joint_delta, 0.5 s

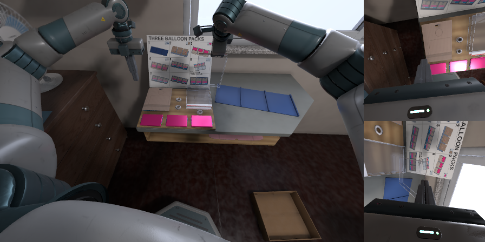R joints 96 8 -81 82 -125 80 -27, 796 80 266, 69 14 -71, 70 14 70, 1. L joints 93 57 -77 94 -87 105 -127, 610 412 185, 0 0 -100, 26 -96 0, 0. Torso joints 583. Base. Head 18 50. Camera 130 27 544, 61 19 -77, 30 -95 0

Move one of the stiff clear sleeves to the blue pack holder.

R485648497608486519531499 L500500500499500500499500 B500500500
